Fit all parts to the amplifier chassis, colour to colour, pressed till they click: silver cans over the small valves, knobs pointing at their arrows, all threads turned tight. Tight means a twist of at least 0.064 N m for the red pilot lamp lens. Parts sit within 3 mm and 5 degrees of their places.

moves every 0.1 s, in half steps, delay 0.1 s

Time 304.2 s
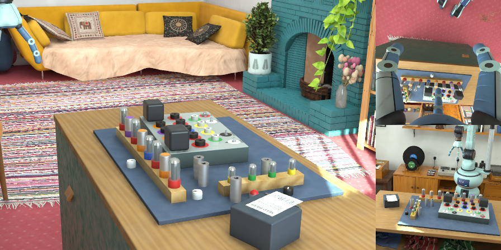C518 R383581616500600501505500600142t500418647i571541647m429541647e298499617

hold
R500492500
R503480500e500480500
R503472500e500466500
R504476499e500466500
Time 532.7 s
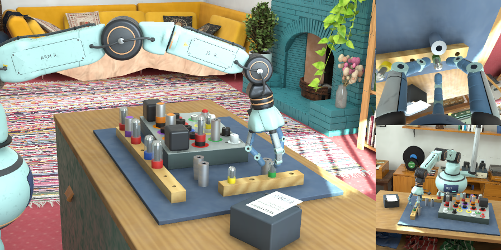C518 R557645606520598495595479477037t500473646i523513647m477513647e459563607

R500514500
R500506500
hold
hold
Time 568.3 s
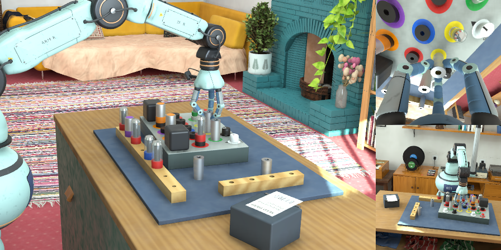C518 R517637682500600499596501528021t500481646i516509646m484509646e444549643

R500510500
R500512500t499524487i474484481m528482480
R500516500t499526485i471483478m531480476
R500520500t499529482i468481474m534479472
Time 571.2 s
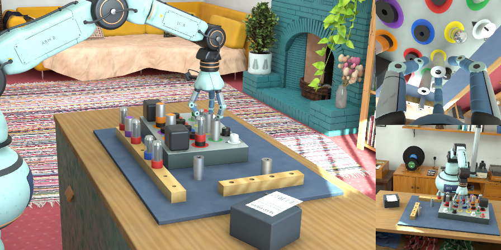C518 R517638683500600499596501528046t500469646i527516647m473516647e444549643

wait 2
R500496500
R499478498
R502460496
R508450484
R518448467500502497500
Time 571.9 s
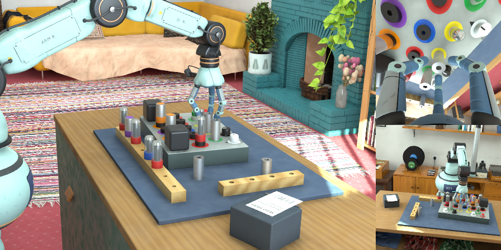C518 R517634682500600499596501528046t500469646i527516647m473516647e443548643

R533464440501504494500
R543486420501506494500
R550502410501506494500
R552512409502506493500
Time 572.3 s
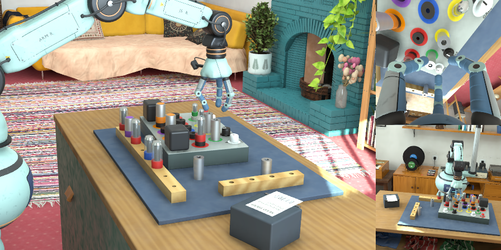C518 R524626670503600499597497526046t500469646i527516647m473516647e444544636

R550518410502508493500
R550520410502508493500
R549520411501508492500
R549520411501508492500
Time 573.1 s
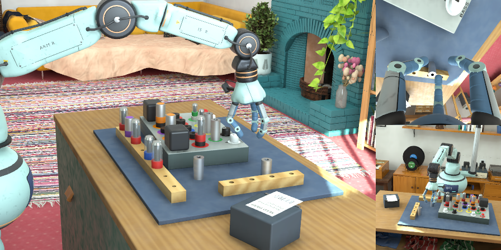C518 R547634631512599502598487515046t500469646i527516647m473516647e454553617

R534520439501504494500
R523518460
R512514479
R505510494
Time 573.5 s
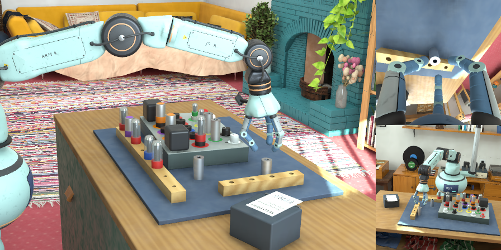C518 R554638617516599502598484512046t500469646i527516647m473516647e458562610

R502506499
hold
hold
hold
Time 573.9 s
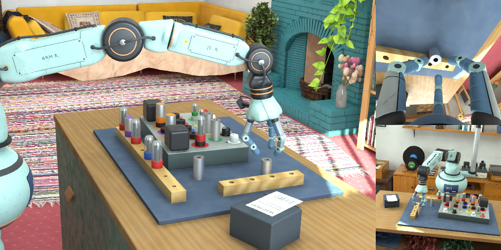C518 R555640616516599502598484512046t500469646i527516647m473516647e459564610

R500500503
hold
hold
hold
R497508500
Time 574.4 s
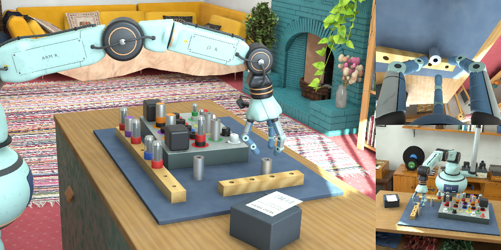C518 R555640616516599502598484512046t500469646i527516647m473516647e459564610

R494516499498502501500
R494528499
R497538500
R502538499
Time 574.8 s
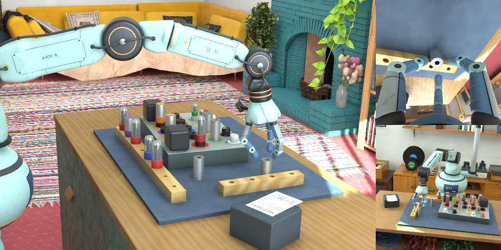C518 R554643616515599501598485511046t500469646i527516647m473516647e459564610

R502532499
R500524500
R500512500
R500506500
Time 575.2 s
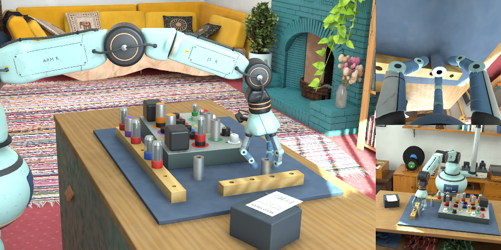C518 R554650616515599501598485511046t500469646i527516647m473516647e460567610

R500502500
hold
hold
Rt500504500i495497500m504497500
hold
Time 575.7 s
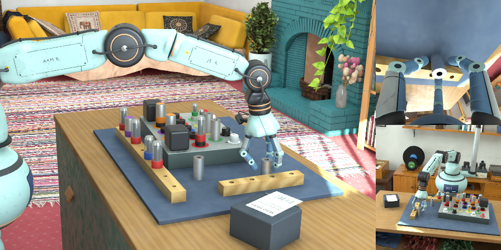C518 R554651616515599501598485511046t500469646i527515647m473516647e460568610

Rt500504500i495497500m504497500
Rt500504500i495497500m505498500
Rt500504500i495497500m505498500
Rt500504500i495497500m505498500
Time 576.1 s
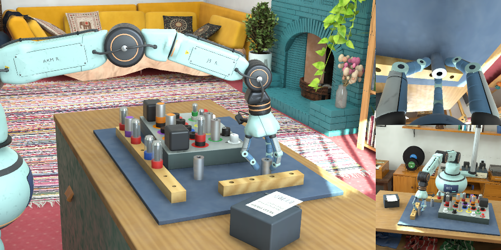C518 R554651616515599501598485511033t500475646i520512647m479512647e460568610

Rt500504501i495497500m504497500
Rt500504501i499499500m502499500
Rt500501500i498499499m502499499
Rt500511494i483491490m517491491
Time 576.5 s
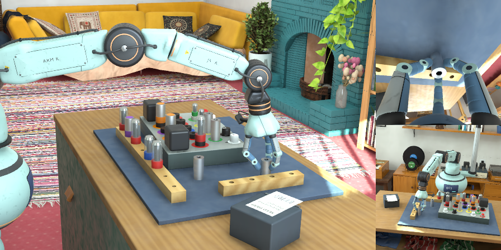C518 R554651616515599501598485511027t500478647i518510648m481511647e460568610

Rt500522487i470483479m530483480
Rt500530481i463479469m537479470
R500488500t500529482i465480471
R498466501t500528483m535478471
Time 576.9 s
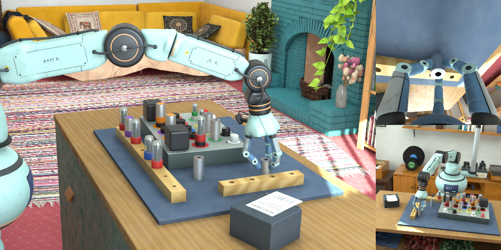C518 R554651616515599501598485511022t500480645i515508645m483511646e460568610

R492442513i465481472
R484422532
R476420551501500502500
R467430570
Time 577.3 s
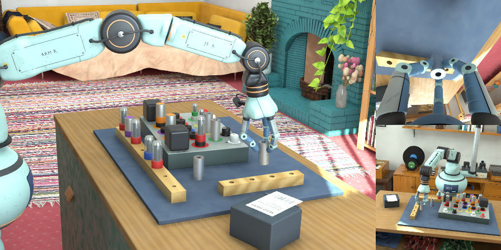C518 R552637621516599501598484511021t500481645i515508645m483511646e457559612

R459448583500500503500
R457460592
R456472595
R455478594501500502500
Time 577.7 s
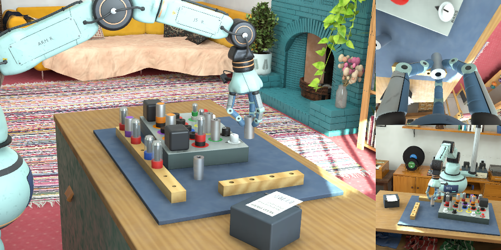C518 R543626639514599501598485511021t500481645i515508645m483511646e451547620

R455478596
R455478596500500503500
R455480596i465483472m535477470
R456480598501500502500
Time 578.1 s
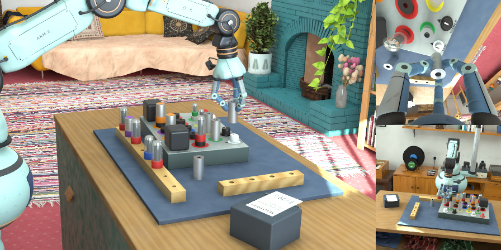C518 R533621661513599501598487511021t500481645i515508645m483511646e445540630

R455478594501500502500
R455478594
R455480596501500502500i467481473
R456480598501500504500
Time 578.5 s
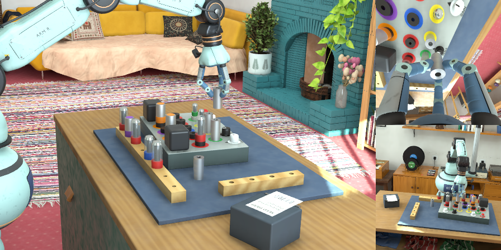C518 R523617682513599501599487511021t500480645i514510645m483510646e440538639

R456482598
R455486596
R456494595
R460510590
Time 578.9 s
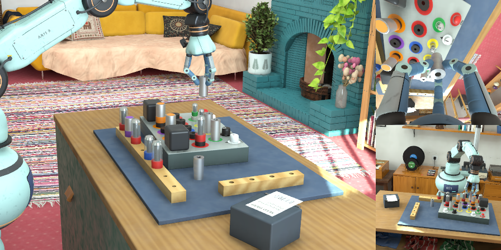C518 R513613703511599501599489511022t500480645i514509645m483510646e436542650

R468526571
R483536540501500502500
R494532515
R500522503
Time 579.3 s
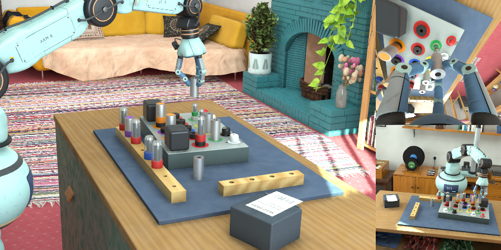C518 R507619716510599501599490511022t500480645i514509645m483510646e434550658

R500512500
hold
R500500500
hold
hold
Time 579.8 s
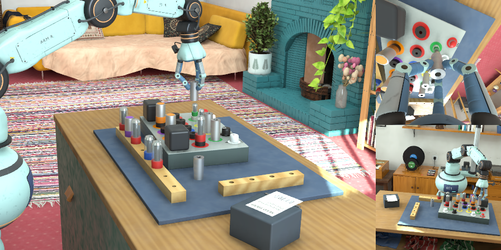C518 R507621716510599501599490511022t500480645i514509645m483510646e434551658

hold
R501502502
R504504502496500501500
R505506504i467480474m536477469
R504508505496500501500
R501510502
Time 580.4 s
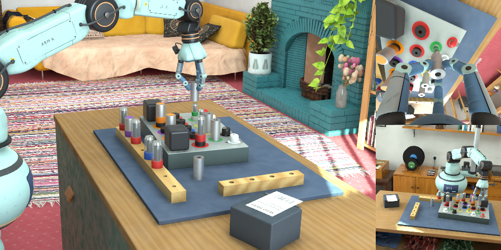C518 R507622716510600500599490511021t500480645i514509645m483510646e435554660

R500518500
R500526500
R500532500
R501534502
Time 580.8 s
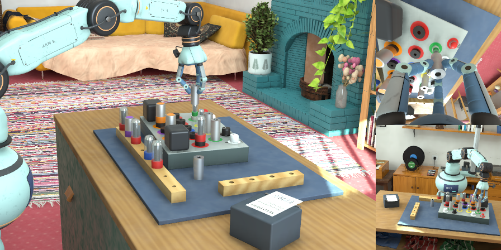C518 R507626717510600498599490511021t500480645i515508646m483510646e436557660

R500532500t499528483i466483474
R500528500
R500518500
R500508500
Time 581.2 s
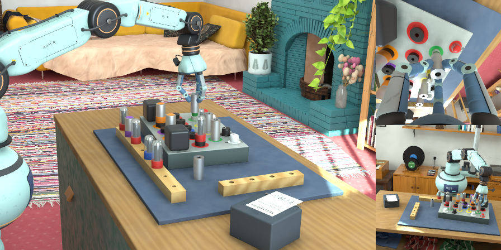C518 R508633717510600498599491511021t500480645i514508646m483510646e436558661

hold
hold
R500500500
R500504500
R500510500
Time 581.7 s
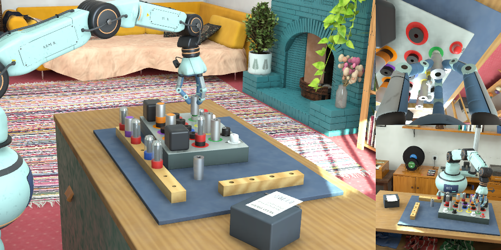C518 R508634717510600498599490511021t500480645i514509646m483510646e436559661

R500512500
R500510500
R500510500
R500512500t499528483i468481475
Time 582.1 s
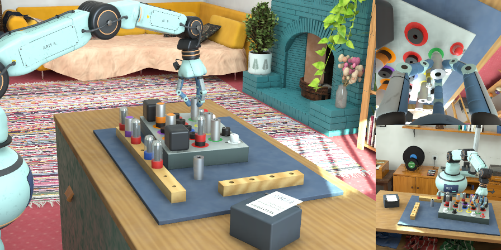C518 R508636717510600498599490511021t500480645i514509646m483510646e436559661

R500512500
R500510500
R500510500
R500512500t499528483i467483475m536476468
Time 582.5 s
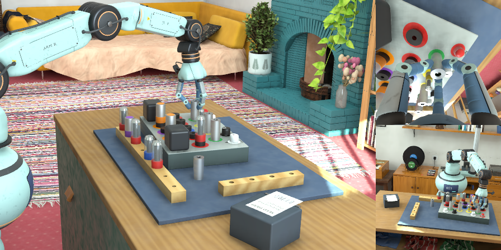C518 R508638717510600498599490511021t500480645i515508646m483510646e437560661

R500514500
R500518500t499528483m535476469
R500522500
R500526500
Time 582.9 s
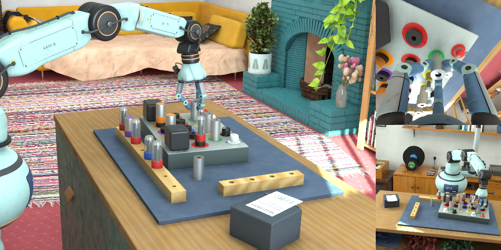C518 R507639717510599499599490511021t500481645i514509645m483510646e437560661

R500530500i466480471m536479471
R502534499
R502536499
R504504502500500500500
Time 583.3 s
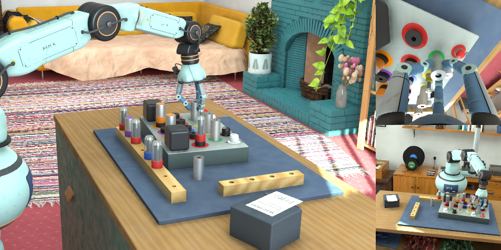C518 R507640717511599499599489511021t500481644i514508645m483512646e437560661

R503500500498500501500
R503504500
hold
hold
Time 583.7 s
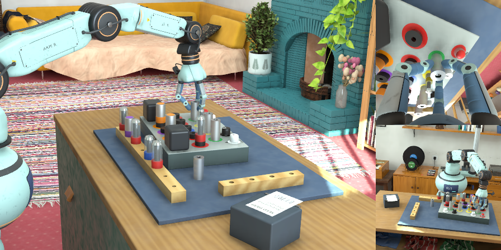C518 R507640717510599498599490511021t500481644i514507645m483512646e437561661

hold
R502500499
R502496499
hold
R502496499500498500500
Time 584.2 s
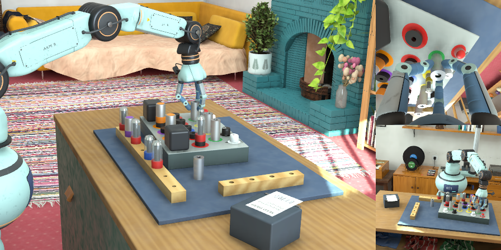C518 R507639717510599498599490511021t500481644i514507645m483512646e437560661

hold
R502496499500500500500
hold
hold
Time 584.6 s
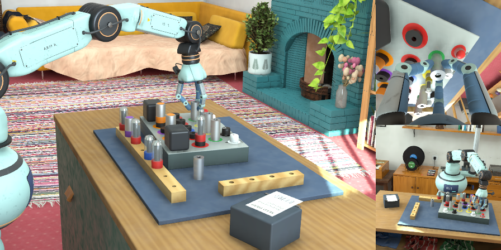C518 R507639717509600498599491512021t500481645i514507645m483512646e437561661

R500500500500500500500
hold
hold
hold
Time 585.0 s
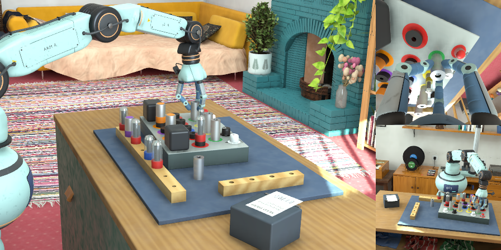C518 R507639717509600498599491511021t500481645i514507645m483512646e437561661

Rt500524487i470484478m532480477
R502498499t500510496i486493493m515491493
R502496499t500499500i501500500m499500500
Rt500498500i502501500m498501500
Rt500496499i503502499m497502499
Rt500490500i510507500m492504499
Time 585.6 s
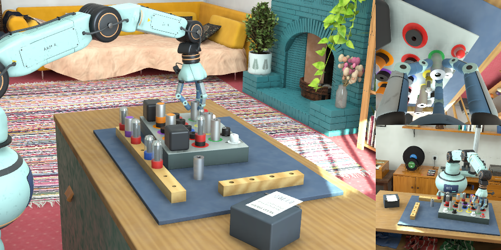C518 R508639717509600498599491511027t500478645i517508646m481513647e437561661

Rt500488501i511508501m492503500
Rt500494501i508506501
Rt500499501
hold
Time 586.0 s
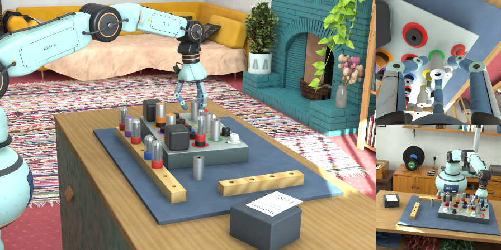C518 R508639717509600498599491512047t500468646i527516646m473516646e437561661

R500498500
R500484500
R499466498
R488452497500498500500
R472446493
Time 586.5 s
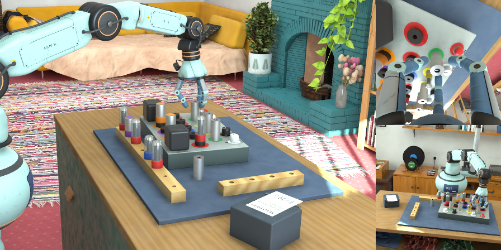C518 R508635717509600498599491512047t500469646i527516646m473516646e436559661

R448452487500496503500
R421468481501492504500
R408484477501490504500
R406494475500492507500
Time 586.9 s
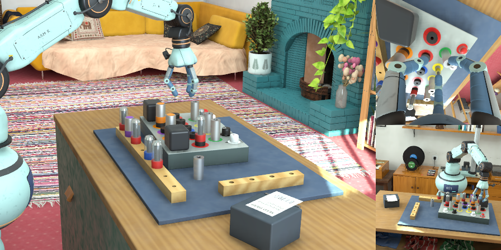C518 R496625714508600499598492515047t500469646i527516646m473516646e429541657

R405502476500492507500
R405506476499490506500
R402508476499490506500
R403510477500492507500
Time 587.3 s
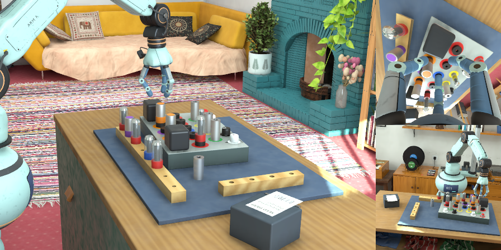C518 R476625709505600500597495522047t500469646i527516646m473516646e418524651

R409510478500492507500
R419510478499494506500
R435512484498496504500
R457512490
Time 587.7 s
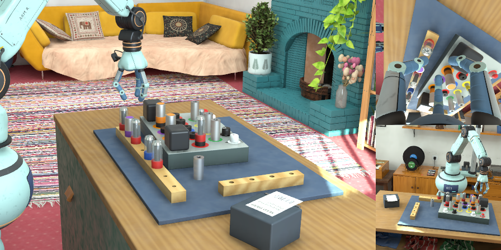C518 R455627704501600501596498528047t500469646i527516646m473516646e409515646

R476510495
R490510497
hold
hold
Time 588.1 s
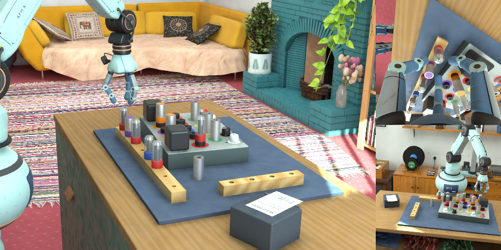C518 R449629702501600500596499528047t500469646i527516646m473516646e407514646

hold
hold
hold
R500508503
R498518507501498502500
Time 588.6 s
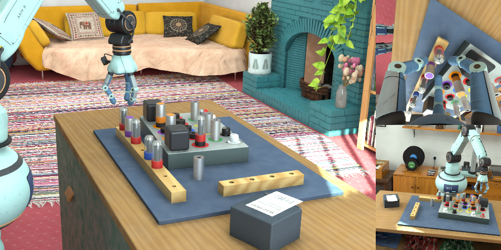C518 R449630702500600500596500528047t500469646i527516646m473516646e407514646

R498530507
R500538503
R500540500
R500534500
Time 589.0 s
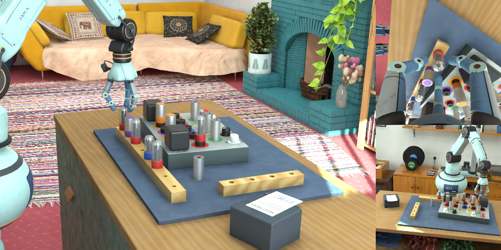C518 R449637703500600500596500529047t500469646i527516646m473516646e409517649

R500524500
R500514500
R500506500
hold
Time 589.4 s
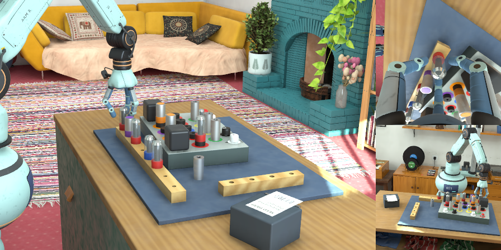C518 R449642703500600500596500529047t500469646i527516646m473516646e410519651

hold
Rt500505500i497498500m504497500
hold
Rt500505500i497498500
Rt500505500i497498500m504498500
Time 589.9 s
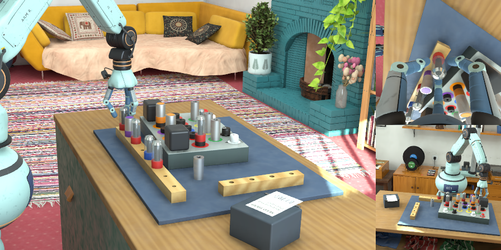C518 R449642703500600500596500529039t500473646i525514646m476514646e410519651

Rt500505500i497498500m504498500
Rt500505500i497498500m504498500
Rt500505500i497498500m504498500
Rt500505500i497498500m504498500
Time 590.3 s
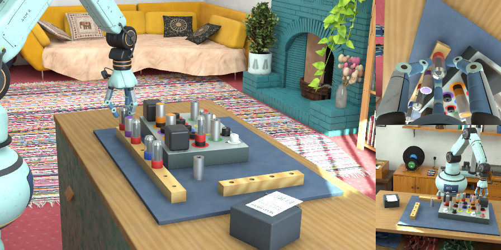C518 R449642703500600500596500529030t500479647i521512646m480512647e410519651

Rt500499500i497498500m499500500
Ri496498501m499500500
Rt500507497i494496497m508494496
Rt500519491i481489488m523487487
R500498500t500525487i474485482m529483481
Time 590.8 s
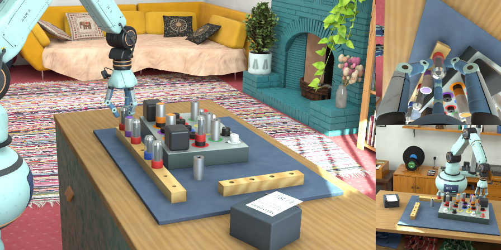C518 R449642703500600500596500529025t500480646i518510646m481511646e410519651

R500482500t500523488m528484482
R500460500i475486484
R503432500500494500500m527483482
R510414503500486500500t500523487i474485482m529482480
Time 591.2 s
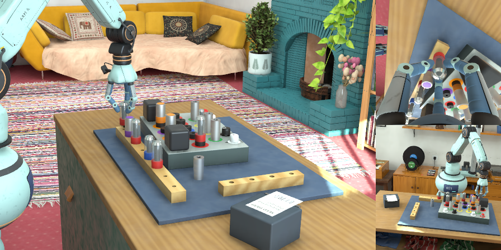C518 R449636703500600500595500530023t500482646i517510645m482512646e409517649

R528412511498480501500t500525485i470483479m532480477
R550422520498476501500t500528483i468482475m535479473
R570442527499474498500t500529482i466481474m536478471
R582462533499474498500
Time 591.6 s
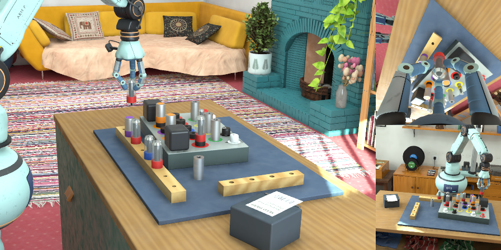C518 R457617707499600500589500545023t500483646i517510645m482511646e407514645

R589480536500476500500
R592492536500476500500
R590506537499474498500
R588520537499474498500
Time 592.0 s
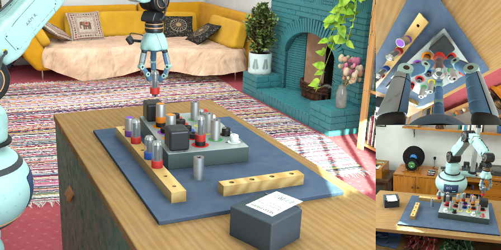C518 R474613713499600500581501559023t500483646i517510645m482511646e417524652

R572540529502480499500
R553554520502484499500
R527550512
R509540506500496497500
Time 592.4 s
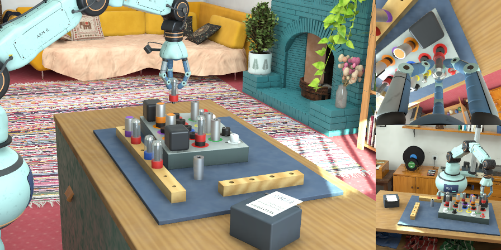C518 R490623720499600499569501572023t500483646i517510645m482511646e428543659

R501524502t500527484i468483477m534479474
R500512500t500522488i475487484m528482481
R500506500t500521489i475487485m527483482
hold
